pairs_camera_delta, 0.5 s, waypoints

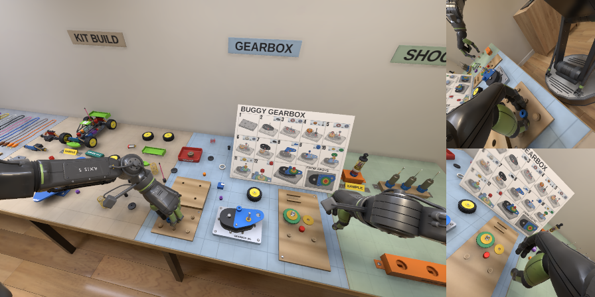R 318 200 555, 0 77 64, 21 -63 75, 30, tips 15 25 124, 24 69 126, 6 69 125, -10 40 66, -21 39 59. L -182 236 648, 0 75 66, -92 -26 30, 23, tips 15 -28 125, 24 -65 125, 6 -67 125, -10 -40 66, -22 -39 60. Base. Camera 627, 0 -76 -65

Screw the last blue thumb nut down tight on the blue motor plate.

R: position x=+0 y=+0 z=+0 rotation rx=+0.0 ry=+0.0 rz=+0.0 grip=+1 thumb thumb_x=+0 thumb_y=+0 thumb_z=+0 index index_x=+0 index_y=+0 index_z=+0 middle middle_x=+0 middle_y=+0 middle_z=+0 ring ring_x=+0 ring_y=+0 ring_z=+0 little little_x=+0 little_y=+0 little_z=+0 | L: position x=+0 y=+1 z=+1 rotation rx=+0.1 ry=+0.0 rz=+0.0 grip=-12 thumb thumb_x=+0 thumb_y=-6 thumb_z=+0 index index_x=+0 index_y=+5 index_z=+0 middle middle_x=+0 middle_y=+5 middle_z=+0 ring ring_x=+0 ring_y=+0 ring_z=+0 little little_x=+0 little_y=+0 little_z=+0 | base forward=+0 left=+0 turn_left=+0.0
